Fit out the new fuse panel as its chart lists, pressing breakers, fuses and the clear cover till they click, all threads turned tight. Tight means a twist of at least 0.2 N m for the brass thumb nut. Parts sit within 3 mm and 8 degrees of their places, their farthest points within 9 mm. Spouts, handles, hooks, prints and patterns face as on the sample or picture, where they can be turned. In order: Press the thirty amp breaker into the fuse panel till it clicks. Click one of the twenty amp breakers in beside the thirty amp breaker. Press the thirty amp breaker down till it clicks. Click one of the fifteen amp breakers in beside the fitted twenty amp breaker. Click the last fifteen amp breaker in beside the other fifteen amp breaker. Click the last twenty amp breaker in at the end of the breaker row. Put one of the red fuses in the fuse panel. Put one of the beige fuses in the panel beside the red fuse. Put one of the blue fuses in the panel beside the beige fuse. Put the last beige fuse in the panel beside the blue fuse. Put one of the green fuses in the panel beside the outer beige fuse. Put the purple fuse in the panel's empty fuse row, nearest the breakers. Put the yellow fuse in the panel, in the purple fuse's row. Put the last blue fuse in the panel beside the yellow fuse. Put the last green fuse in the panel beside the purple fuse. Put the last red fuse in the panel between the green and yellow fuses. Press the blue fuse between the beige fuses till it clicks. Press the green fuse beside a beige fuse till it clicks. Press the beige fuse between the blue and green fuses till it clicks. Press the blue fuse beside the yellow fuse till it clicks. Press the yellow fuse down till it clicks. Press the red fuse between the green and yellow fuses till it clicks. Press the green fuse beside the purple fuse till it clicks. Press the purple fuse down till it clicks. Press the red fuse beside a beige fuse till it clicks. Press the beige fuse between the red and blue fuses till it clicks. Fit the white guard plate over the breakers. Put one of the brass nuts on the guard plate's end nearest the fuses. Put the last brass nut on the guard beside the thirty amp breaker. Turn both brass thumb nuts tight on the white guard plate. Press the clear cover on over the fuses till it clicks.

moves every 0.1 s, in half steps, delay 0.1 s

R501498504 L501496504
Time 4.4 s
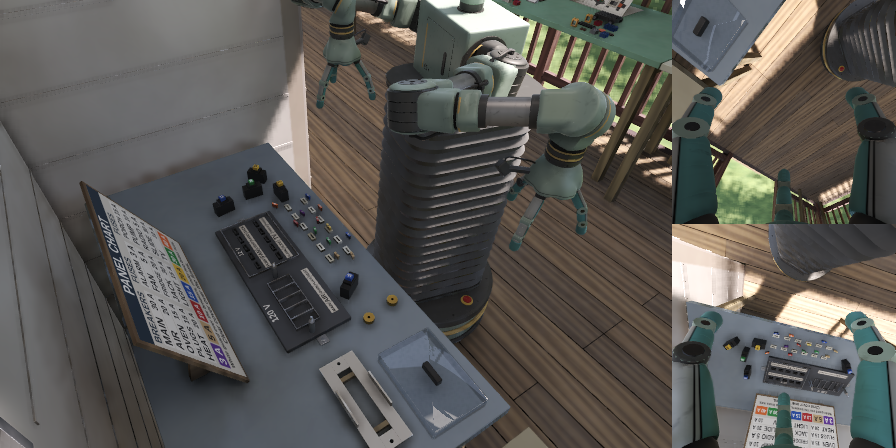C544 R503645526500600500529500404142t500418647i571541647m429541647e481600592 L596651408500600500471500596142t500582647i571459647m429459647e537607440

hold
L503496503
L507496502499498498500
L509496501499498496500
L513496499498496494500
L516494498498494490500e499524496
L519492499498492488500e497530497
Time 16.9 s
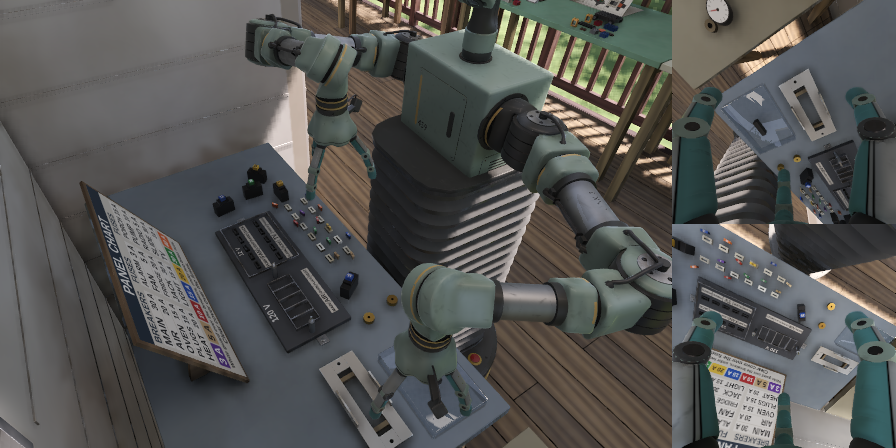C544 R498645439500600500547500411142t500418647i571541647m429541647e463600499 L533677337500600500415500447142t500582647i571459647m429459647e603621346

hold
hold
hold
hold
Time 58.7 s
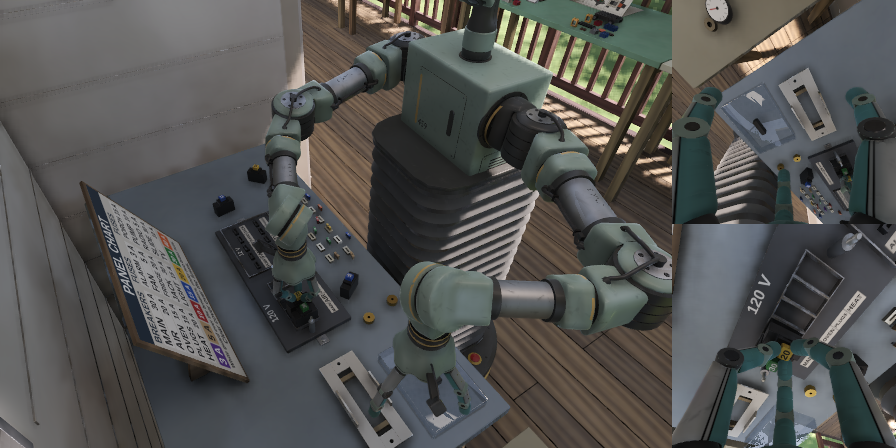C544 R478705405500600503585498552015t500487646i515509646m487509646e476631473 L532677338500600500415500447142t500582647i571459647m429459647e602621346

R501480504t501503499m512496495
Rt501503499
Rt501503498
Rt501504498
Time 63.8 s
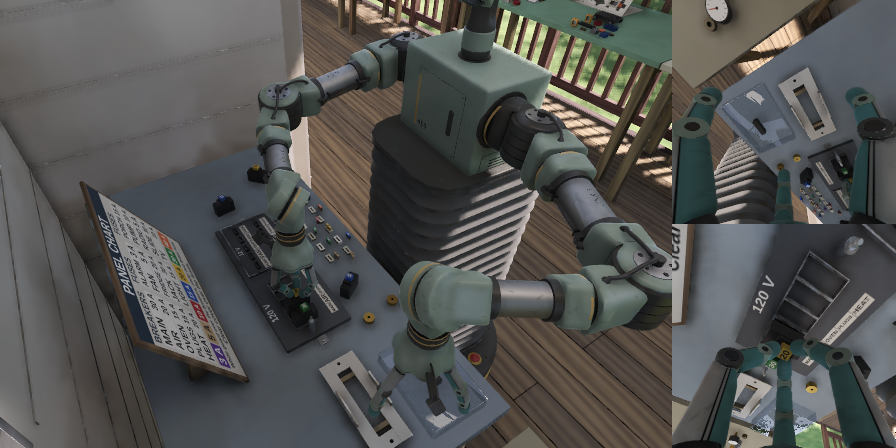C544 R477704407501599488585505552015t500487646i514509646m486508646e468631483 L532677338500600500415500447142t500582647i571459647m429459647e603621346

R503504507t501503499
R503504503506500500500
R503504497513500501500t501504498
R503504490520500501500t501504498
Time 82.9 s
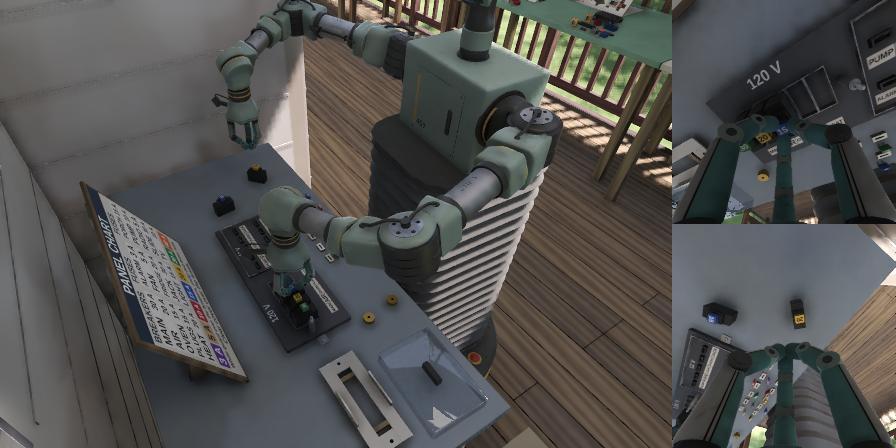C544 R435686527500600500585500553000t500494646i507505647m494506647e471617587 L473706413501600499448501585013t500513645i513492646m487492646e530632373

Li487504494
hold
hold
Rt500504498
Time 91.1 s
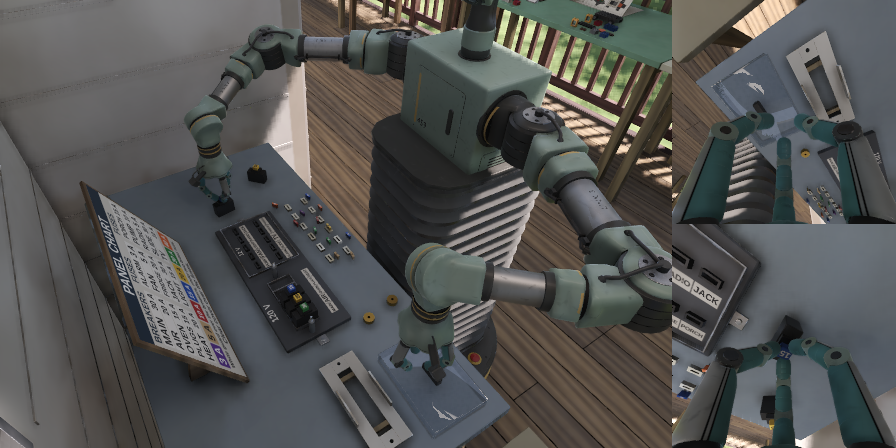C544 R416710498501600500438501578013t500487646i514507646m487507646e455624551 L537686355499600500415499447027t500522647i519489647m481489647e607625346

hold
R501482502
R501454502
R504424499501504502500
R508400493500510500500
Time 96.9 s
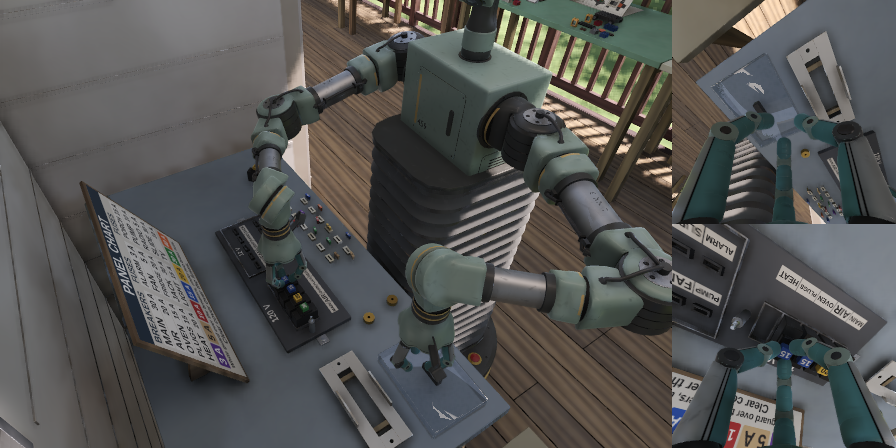C544 R469707419502600499552498414014t500487646i514508647m487508647e466642490 L537686354499600500415499447027t500522647i519489647m481489647e607625346

hold
R501500504
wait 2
R501510504t500506497i482494490m517496491
R501518504
R502526506i483495492m516496492
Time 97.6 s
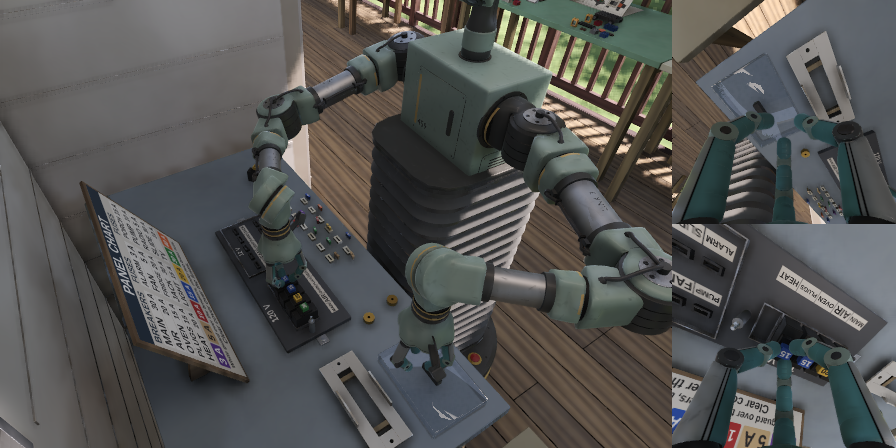C544 R469707419502600499552498414013t500487646i514508646m487508646e466643490 L537686355499600500415499447027t500522647i519489647m481489647e607625346

R502532506
R500538506t500508496i486492493m513492493
R499542509
R501542508
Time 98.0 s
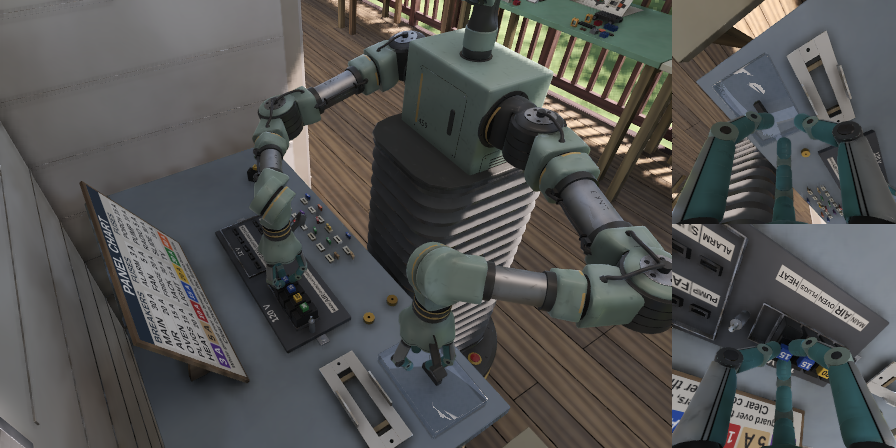C544 R469708419502600498552497414013t500487645i514507645m487507645e466644491 L537686355499600500415499447027t500522647i519489647m481489647e607625346

R501540508
R500528506
R500514504
R500502504
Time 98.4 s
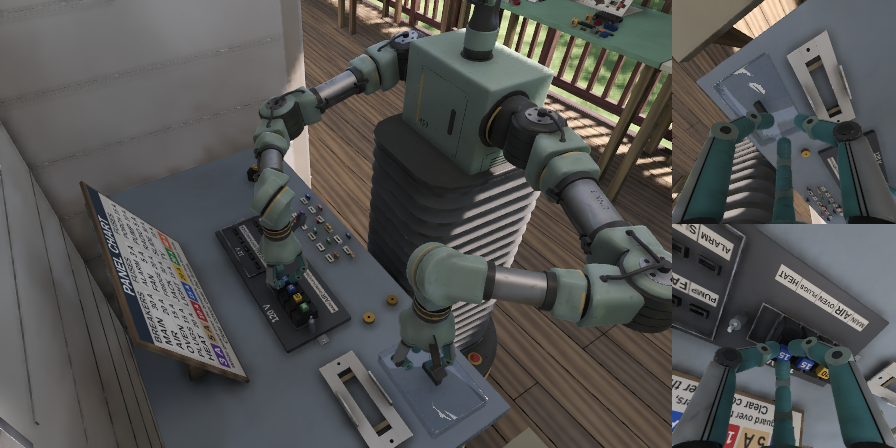C544 R469708419502600497552497415013t500486645i514506645m487506644e466644490 L537686355499600500415499447027t500522647i519489647m481489647e606625346

R499492503
R501490502
hold
hold
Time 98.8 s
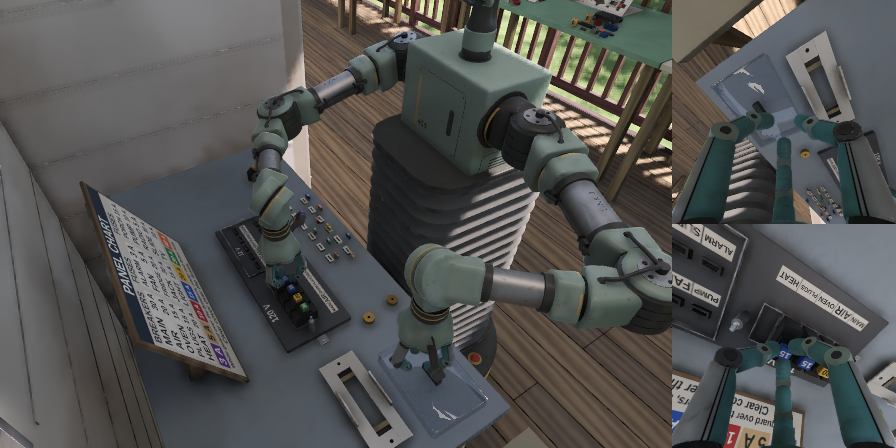C544 R469707419503600499552498414013t500486646i514506646m488506645e466643490 L536686354499600500415499447027t500522647i519489647m481489647e607625346

hold
R501496502t500505498i492497497m507497497
R501498502t500500499i500500499m501500500
R501500502t500499500i501501500m499501500
R500496506t500498500i502501500m498501500
R497478520501490502500t500497500i503502500m497502500
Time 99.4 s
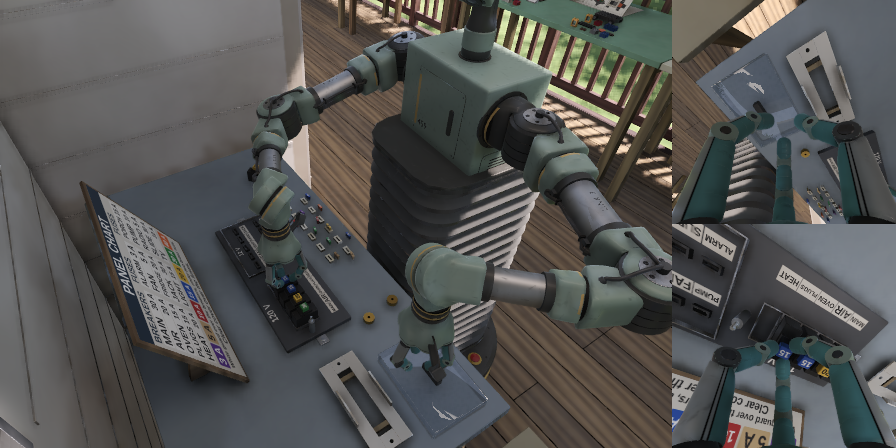C544 R469707419502600499552498414017t500484646i516507646m486506646e466643490 L537686355499600500415499447027t500522647i519489647m481489647e607625346

R491460544501478504500t500496500m497502500
R477460586501454504500
R466470624501432504500t500498500i501502500m498502500
R458484655501416502500t500498500m498502500
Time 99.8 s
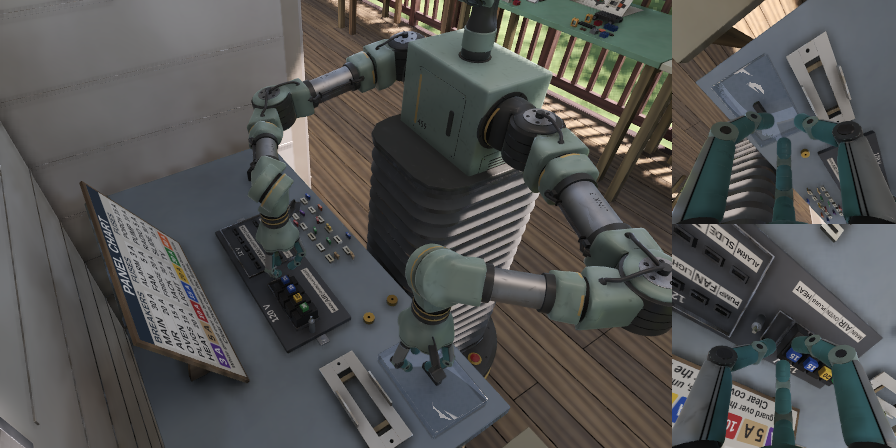C544 R466702429500600500568500427024t500480646i519508646m483508646e460638500 L537686354499600500415499447027t500522647i519489647m481489647e607625346

R456492666500408500500i500502500
R456496671502404499500m499502500
R458498670502404499500
R457498668502402499500i500501500
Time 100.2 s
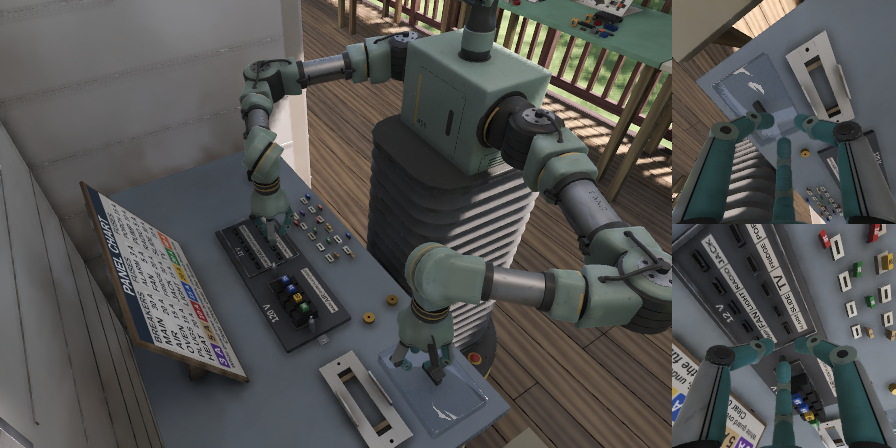C544 R459701453500600500593500464027t500479646i519510646m482510646e455634520 L536686355499600500415499447027t500522647i519489647m481489647e607625346

R457498668499404498500
R455498669499404498500
R456498671499404498500
R456498671500402500500
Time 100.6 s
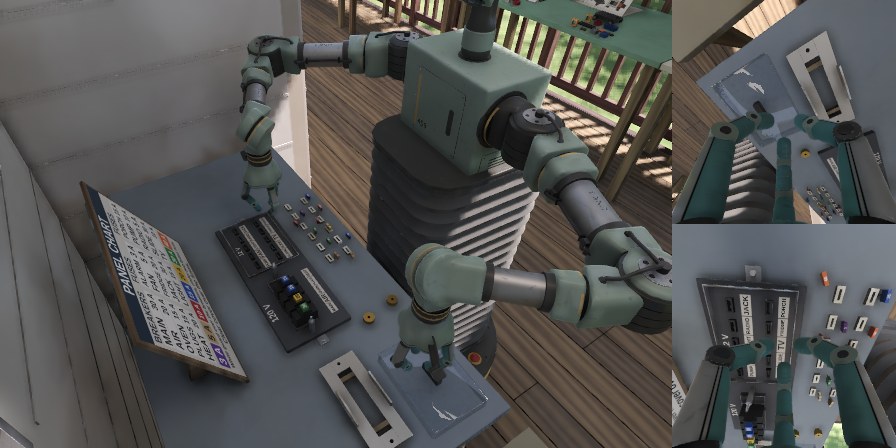C544 R452701479500600500599500516027t500479646i519511646m482511646e454629546 L537686355499600500415499447027t500522647i519489647m481489647e607625346

R456498671500402500500
R455498669500402500500
R455498669500404500500
R454500667500404500500
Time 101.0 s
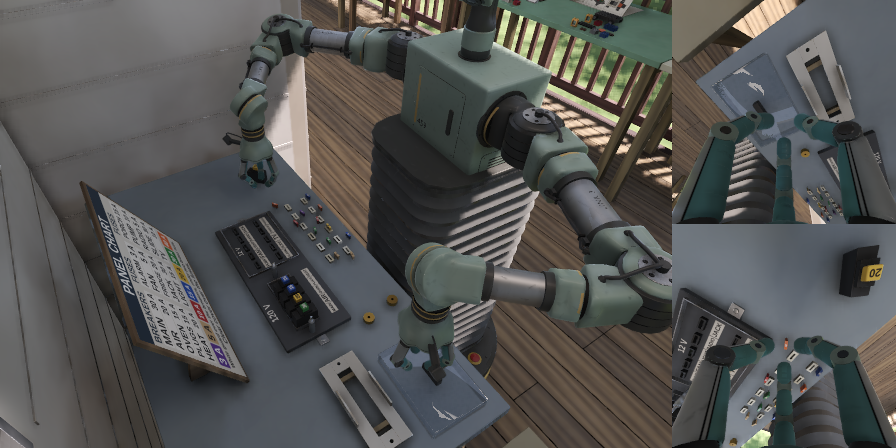C544 R444701506500600499576500565027t500479646i519511646m482511646e461624570 L537686355499600500415499447027t500522647i519489647m481489647e607625346

R459506661500408500500
R466522631500424500500
R478534594501444502500
R488532552
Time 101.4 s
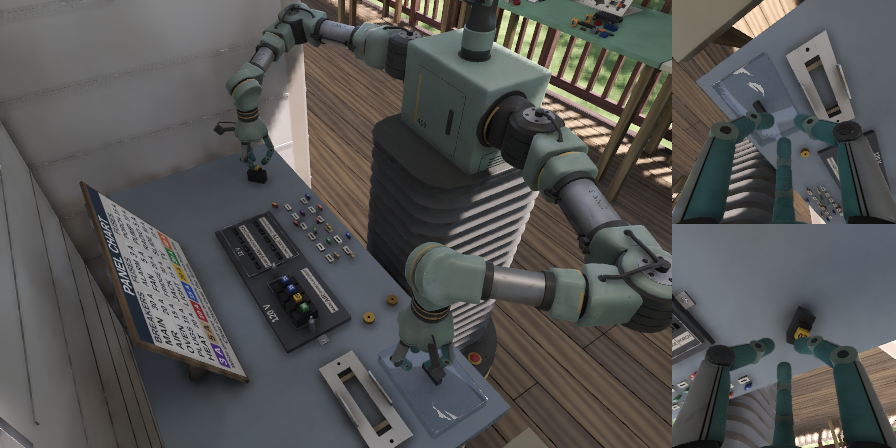C544 R438703531501600499538500592027t500479646i519511646m482511646e472623588 L537686355499600500415499447027t500522647i519489647m481489647e607625346

R494518524503484501500
R499506509
hold
R503498501500500500500
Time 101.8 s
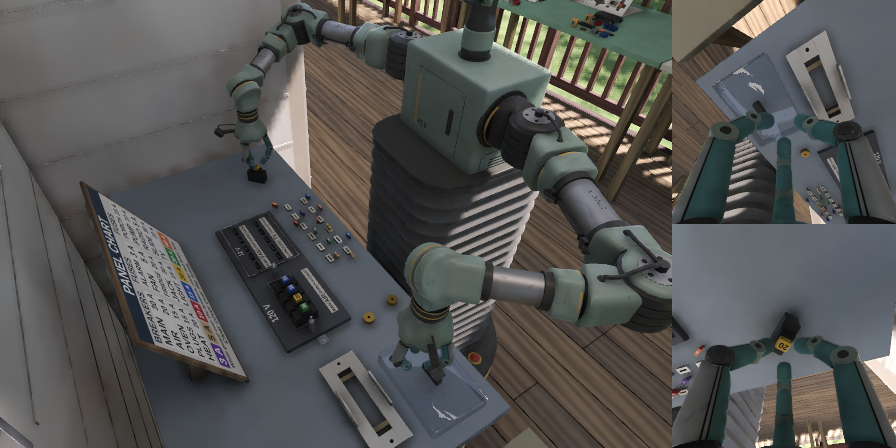C544 R436707535500600500529500596027t500479646i519511646m482511646e474624590 L536686355499600500415499447027t500522647i519489647m481489647e607625346

hold
R502504499
R499518498
R499522498
R499516498
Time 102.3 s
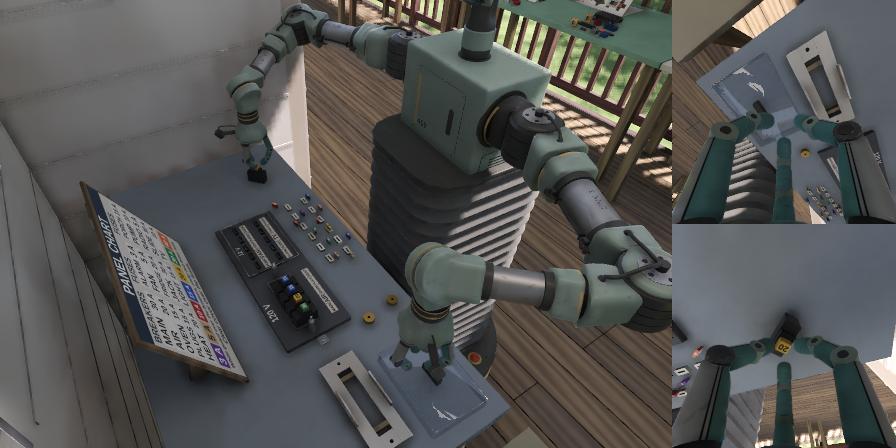C544 R436709535501600500529500596027t500479646i519511646m482511646e473624590 L536686355499600500415499447027t500522647i519489647m481489647e607625346

R500506500
hold
hold
hold
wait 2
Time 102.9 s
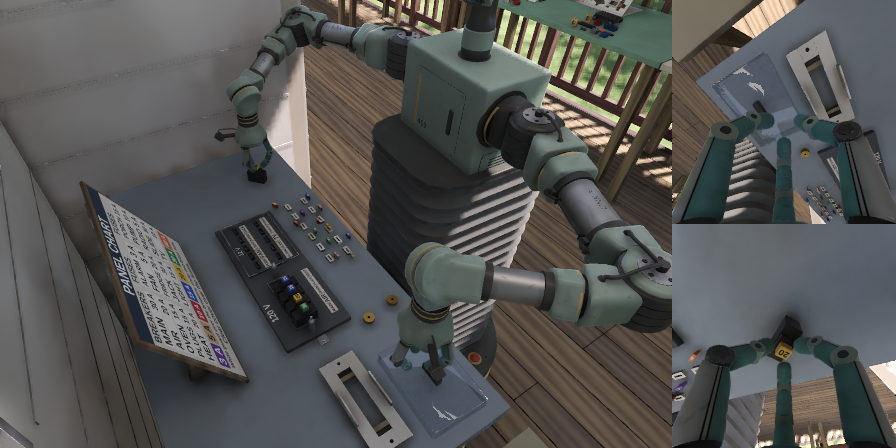C544 R436710535500600500529500596027t500479646i519511646m482511646e473625589 L536686355499600500415499447027t500522647i519489647m481489647e607625346

R501496497
hold
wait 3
R503498501t500504500i496498500m503498500
hold
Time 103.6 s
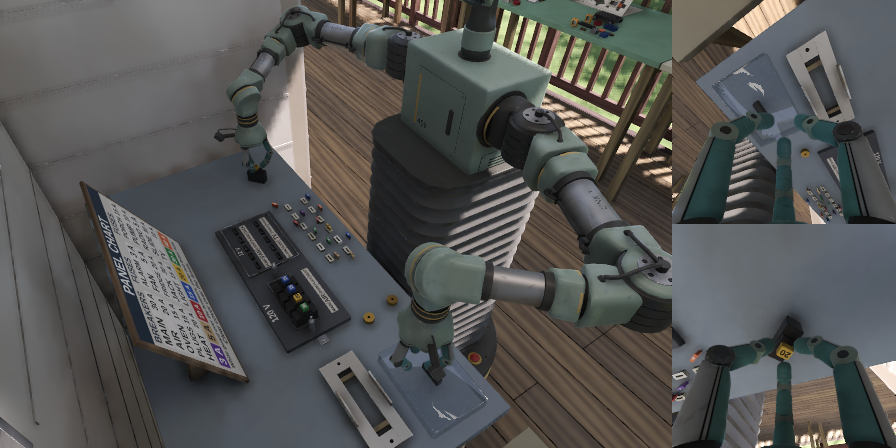C544 R436710534500600500529500596027t500479646i519511646m482511646e473625589 L536686355499600500415499447027t500522647i519489647m481489647e607625346

Ri496498500
Rt500504500i496497500m503498500
Ri496497500m503498501
Rt500504501i500499500m503498501
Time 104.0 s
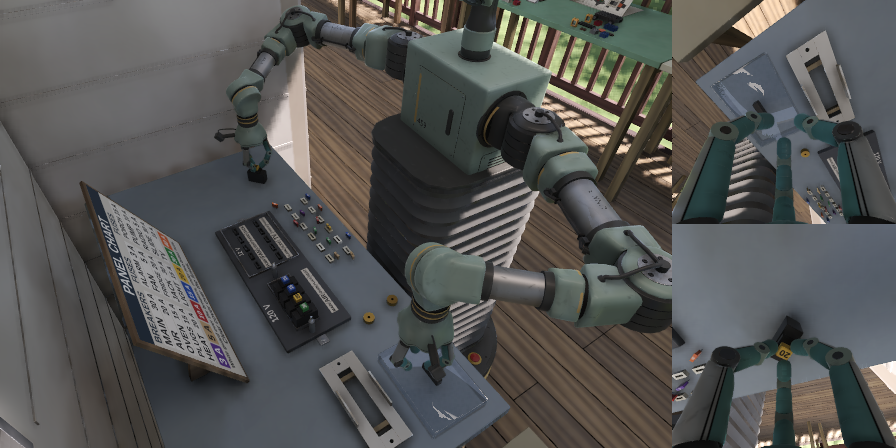C544 R436710535500600500529500596018t500484646i515508647m485509646e473625589 L536686355499600500415499447027t500522647i519489647m481489647e607625346

Rt500502501m499501500
Rt500502498i494497497m504498497
Rt500505497i489494495m509495495
Ri490495496
Rm508496496
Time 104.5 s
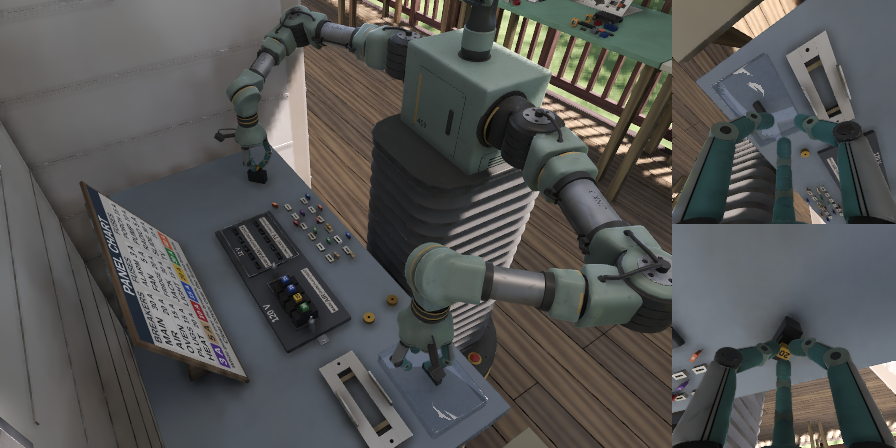C544 R436710535501600500529500596014t500486646i513507646m486508646e473625589 L536686355499600500415499447027t500522647i519489647m481489647e607625346

Ri492497496
Rt500505497m508497496
Ri491497496m509497496
hold
Ri491496496
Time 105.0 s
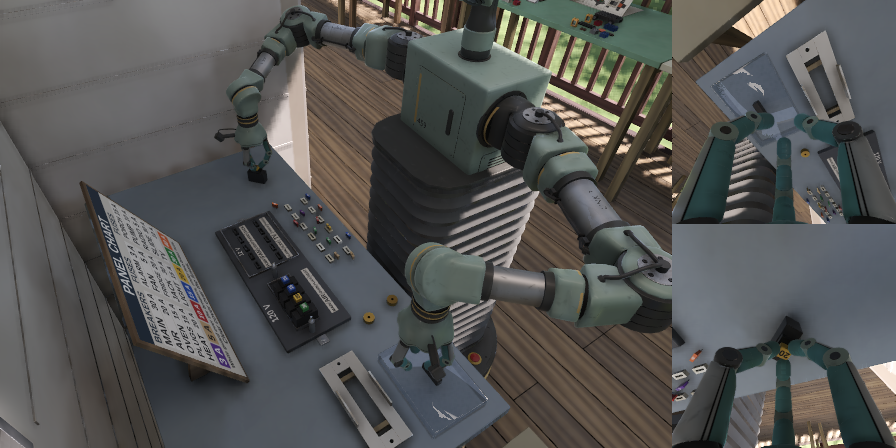C544 R436710535500600500529500596014t500486645i513507646m486507646e473625589 L536686355499600500415499447027t500522647i519489647m481489647e607625346

R503484501t500505498
R503458501m510496496
R502428499500502500500i490496495
R502404495500504500500
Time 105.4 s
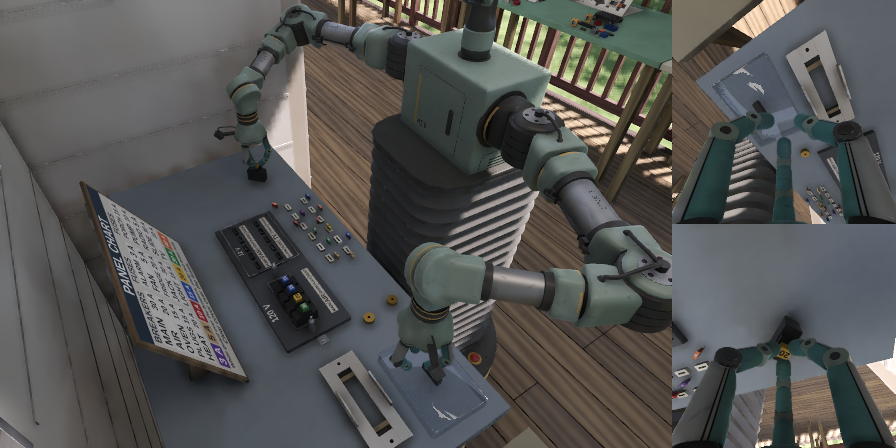C544 R436707535501600500529500596014t500486646i513507647m486507646e473625589 L536686355499600500415499447027t500522647i519489647m481489647e607625346

R508398476498516501500t500506497i489495494m511496494e499462496
R517404444499534503500m511495494e485460478
R527428408499554503500
R535456378499572503500
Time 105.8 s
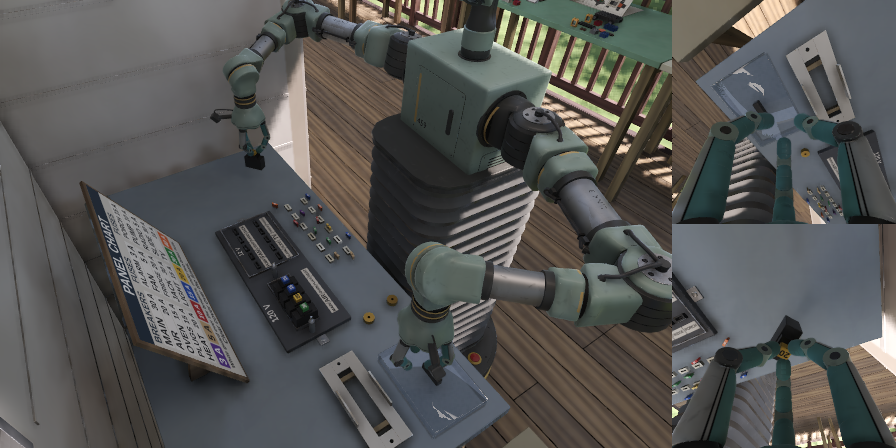C544 R437692529500600499539501592014t500486645i513507646m486507646e474619590 L537686355499600500415499447027t500522647i519489647m481489647e607625346

R540478358499584503500m511496495
R543490349500590504500
R546496346498594505500
R546496346498594505500
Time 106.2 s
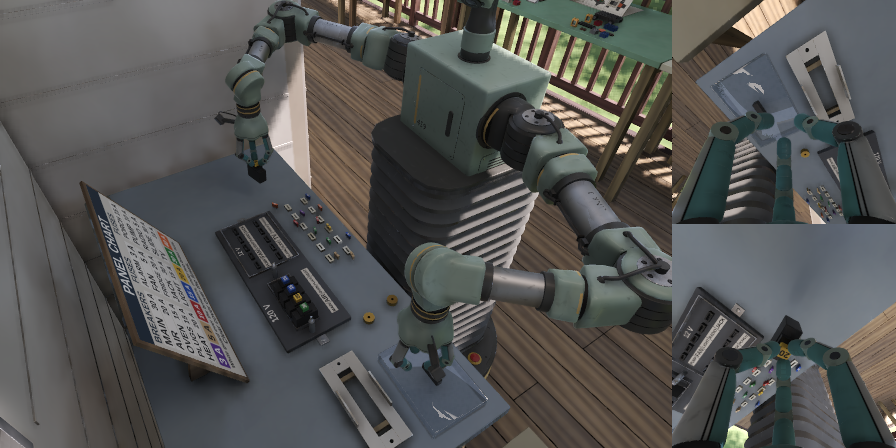C544 R443688507497600500575502566014t500486645i513507646m486507646e465617577 L536686355499600500415499447027t500522647i519489647m481489647e607625346

R546498346498594505500
R546498346500594504500
R545498344500594506500
R545498344502596506500
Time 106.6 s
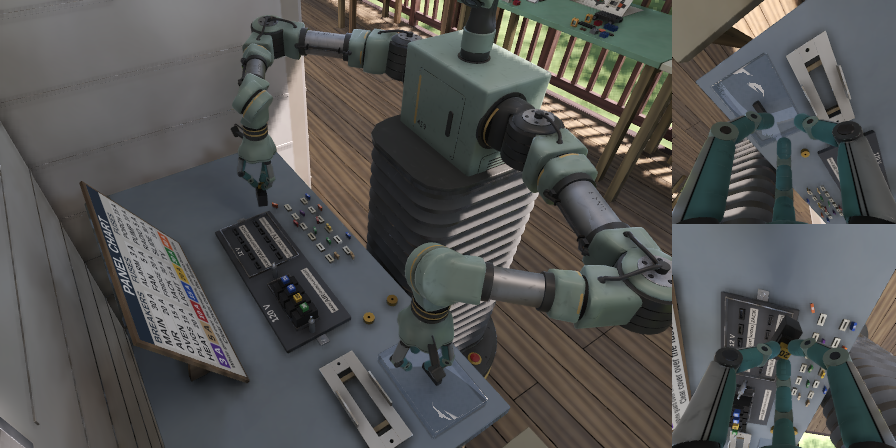C544 R450688479495600502599505513014t500486645i513507646m486507646e455620547 L536686355499600500415499447027t500522647i519489647m481489647e607625346

R544496344502596506500i488496495
R544498346501594504500
R544496346501594504500
R544496346501594504500
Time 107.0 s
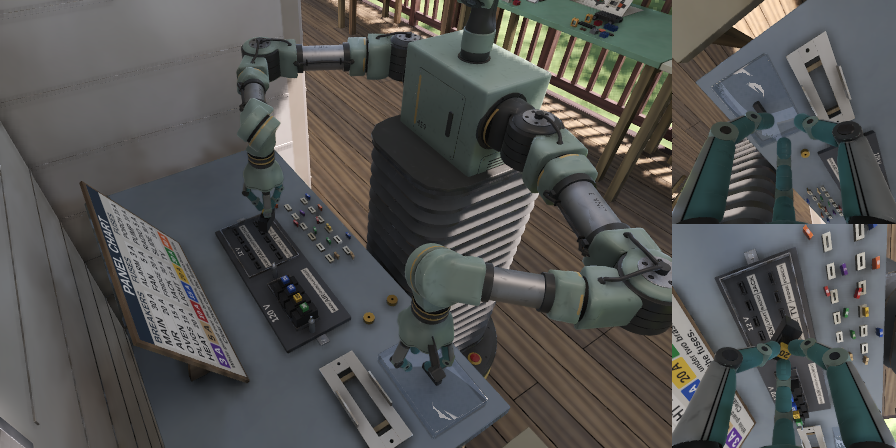C544 R456688457495600507594507468014t500486645i513507647m486507646e454622526 L536686354499600500415499447027t500522647i519489647m481489647e607625346

R542502351503590503500
R542514362503584503500
R535532388503570503500
R525548420501550502500
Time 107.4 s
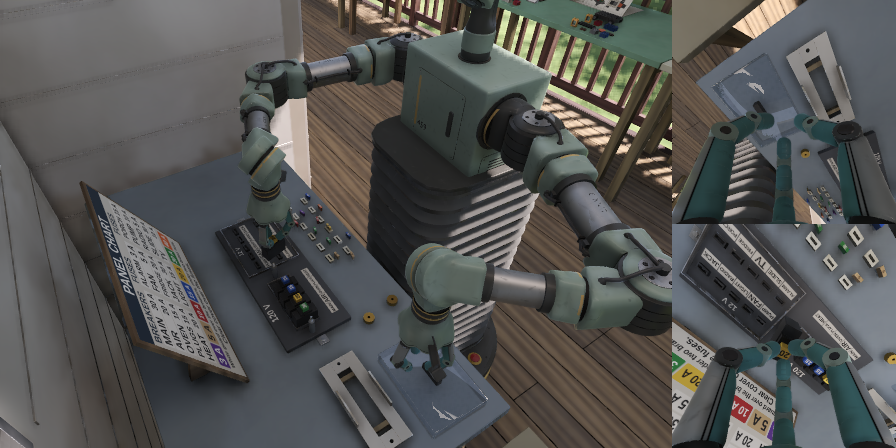C544 R463691430498599512564510424014t500486645i513507647m486507646e462627495 L537686354499600500415499447027t500522647i519489647m481489647e607625346

R515560454501530502500
R507566480
R504556494498506501500
hold
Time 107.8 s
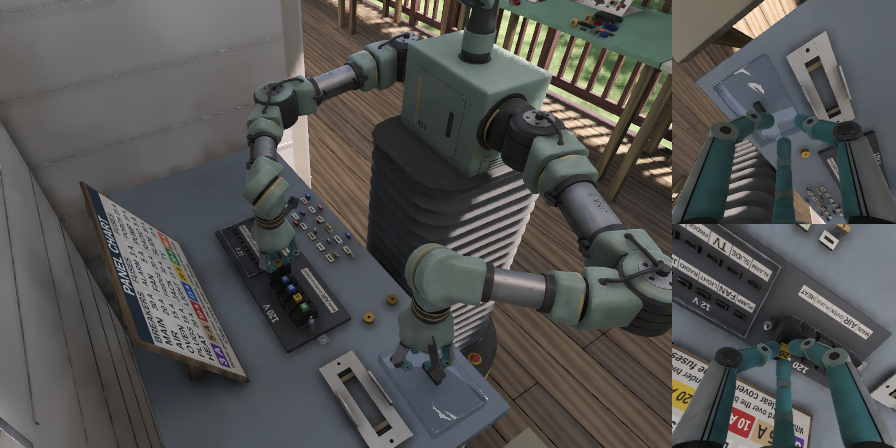C544 R465700424499599513554511417014t500486645i513507647m486507646e465633488 L537686355499600500415499447027t500522647i519489647m481489647e607625346

hold
R501502502
hold
hold
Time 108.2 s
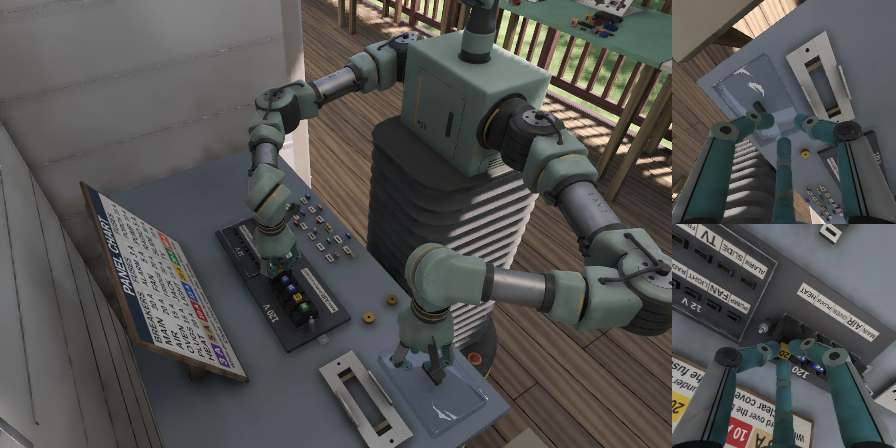C544 R465703424499599512554510416014t500486645i513507647m486507646e466636488 L537686355499600500415499447027t500522647i519489647m481489647e607625346

hold
hold
R500496506
hold
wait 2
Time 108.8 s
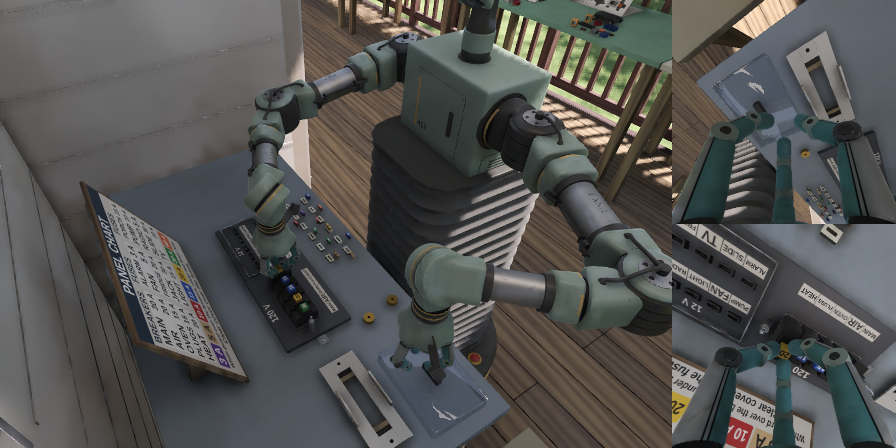C544 R465703424499599512554510416014t500486645i513507647m486507646e466636488 L537686354499600500415499447027t500522647i519489647m481489647e607625346

hold
R502496506495504498500
R503494507489506493500
R501496508
R500498504m512496494
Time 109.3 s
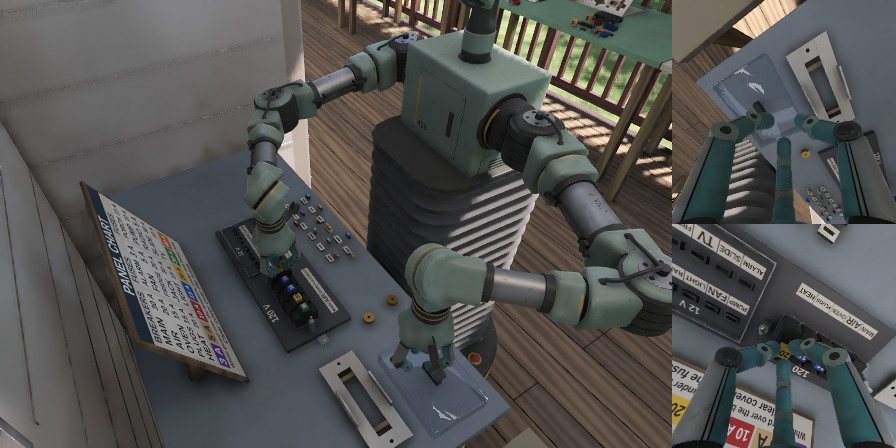C544 R465703425501600509552507415014t500486645i513507647m486507646e465637490 L537686354499600500415499447027t500522647i519489647m481489647e607625346

R500502500
R501506497i487497493
R500506496497500499500
R499506498496500500500
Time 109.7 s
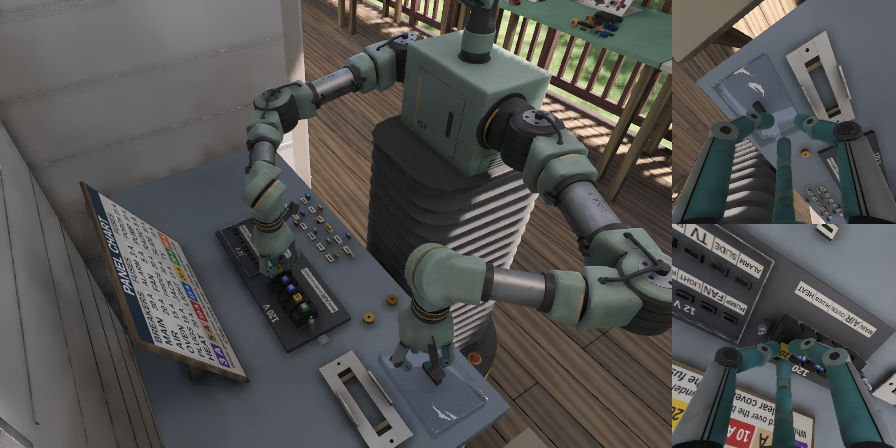C544 R465704424502600507552505414013t500486645i513507646m486508646e465638491 L537686355499600500415499447027t500522647i519489647m481489647e607625346

R498504507489500498500
R500504517482500498500i488496494
R499506520480500499500t500505498
R501506519482500498500
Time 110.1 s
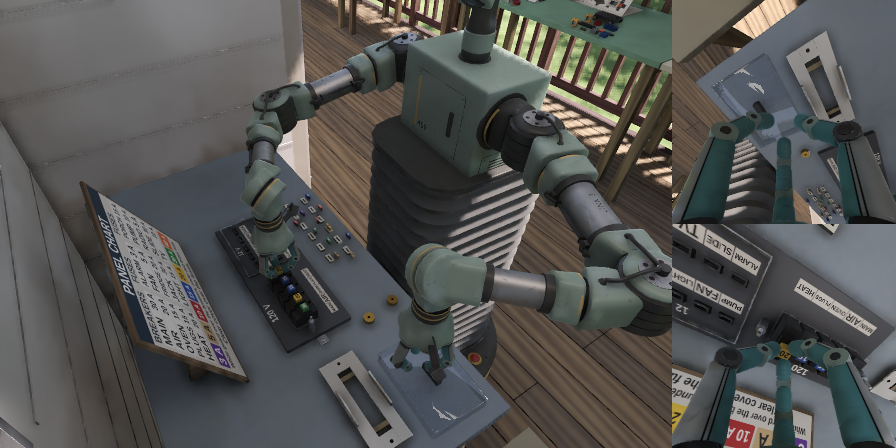C544 R465705425503600501552499414013t500487645i513507646m486508646e463641494 L537686354499600500415499447027t500522647i519489647m481489647e607625346

hold
R502500506493500498500
hold
hold
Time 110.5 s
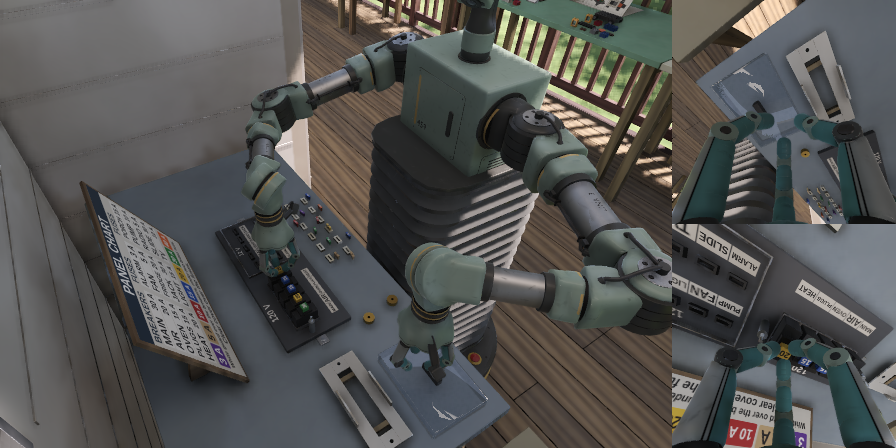C544 R465706426504600494552493415014t500487645i513507646m486508646e462644500 L536686355499600500415499447027t500522647i519489647m481489647e607625346

hold
hold
R502506506t500507497i486495493m514495493
R502514506m515495492
R500522506t500507496
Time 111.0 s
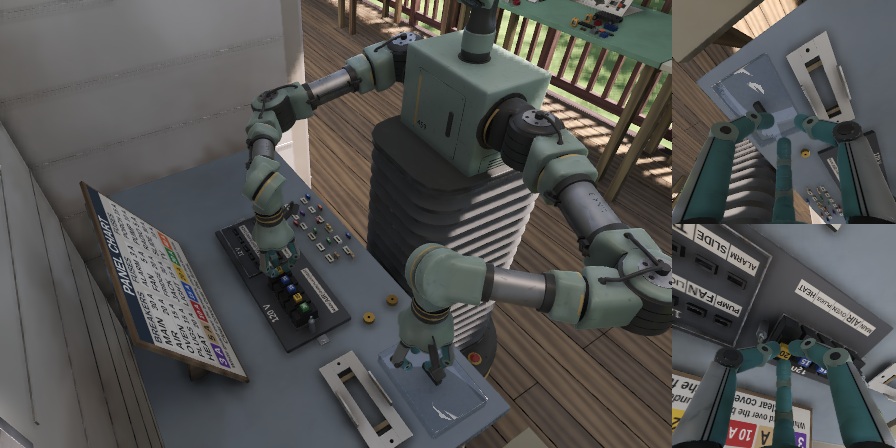C544 R465707426504600494552493415013t500487645i513507646m486508646e462645501 L537686355499600500415499447027t500522647i519489647m481489647e607625346

R500528506i485495493
R501532508t500506497
R501536508m514494493
R501534508t500506498i487492493m513492494
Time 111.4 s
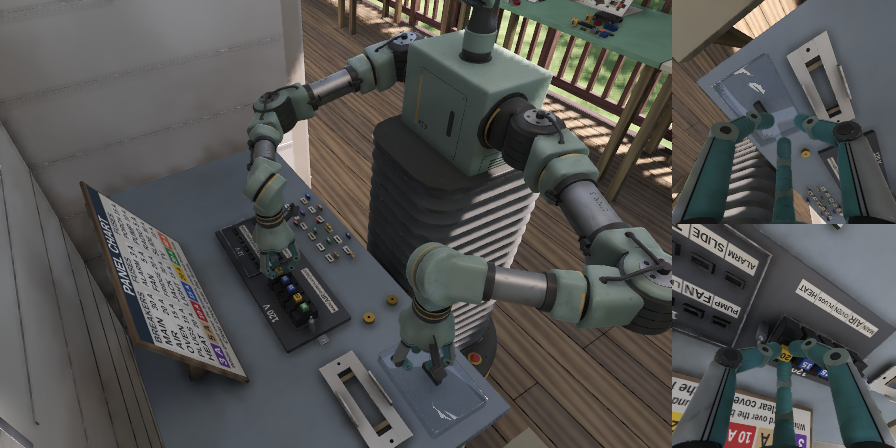C544 R465708426504600493552492415013t500488644i512508646m486508645e462645501 L537686355499600500415499447027t500522647i519489647m481489647e607625346

R501532508
R500520506
R500506504
R501494504
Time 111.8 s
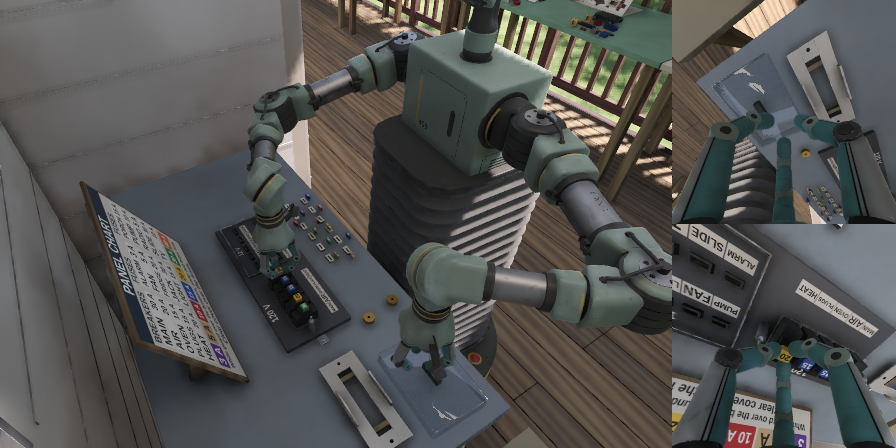C544 R465708426504600493552492415012t500488644i512507645m486507645e462646501 L537686355499600500415499447027t500522647i519489647m481489647e607625346

R501484504
R501484504
R501484504 L503496503500500500500
L504496505
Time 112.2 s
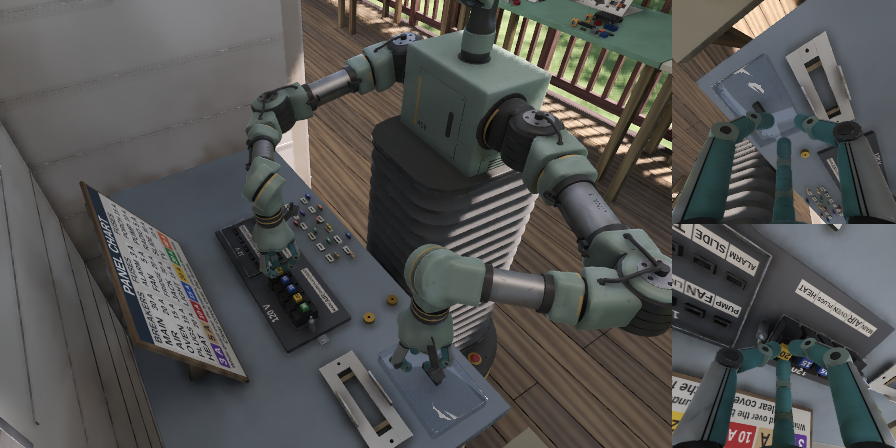C544 R465707426504600494552493415013t500487645i513507646m486507646e462645501 L536686354500600500415500447027t500522647i519489647m481489647e607625346

Rt500508496
Ri488495493m512495493
Rt500501499i489496495m510497495
Rt500501499i489496494m511496494
R501490504t500502499i488496494m512496494
R501484504
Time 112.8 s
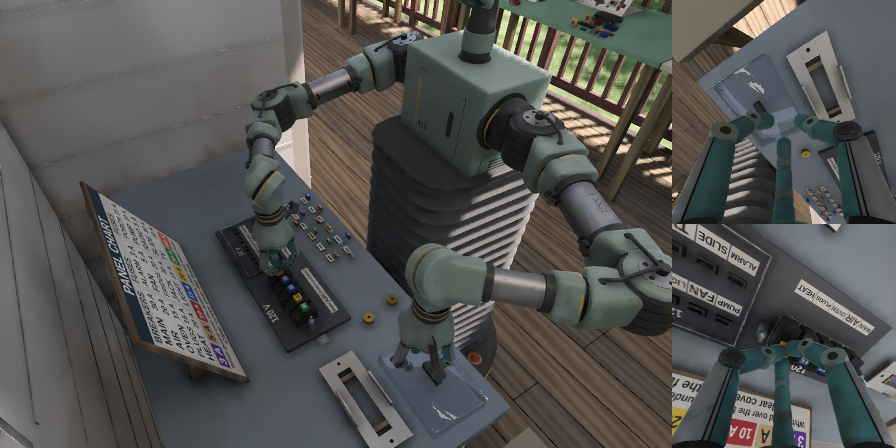C544 R465706426504600494552493415006t500492643i511504645m487504645e461644501 L537686355500600500415500447027t500522647i519489647m481489647e607625346

R501476504
R501472504
R501480504t500503500i491496495m508497496
Rt500503499
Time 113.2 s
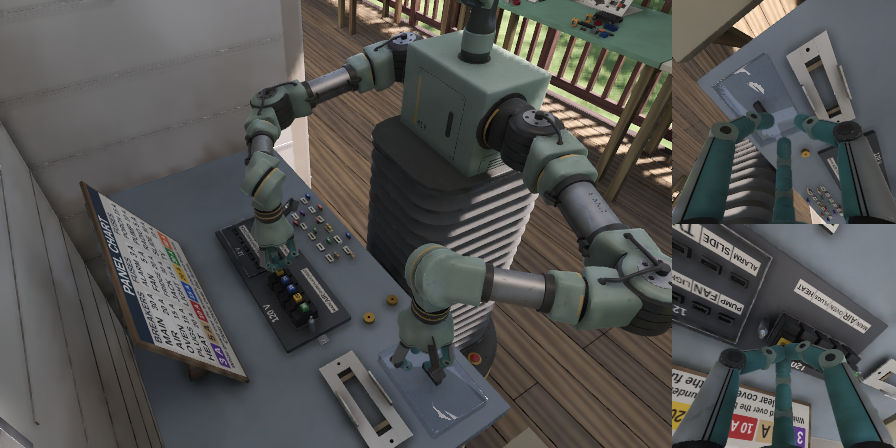C544 R465703426504600494552493415000t500493642i507503644m492503643e461642501 L537686355500600500415500447027t500522647i519489647m481489647e607625346

Rt500497504i500501503m499501503
Rt500498504
Ri499500502m501500502
Rt500503501i496498500m503499501
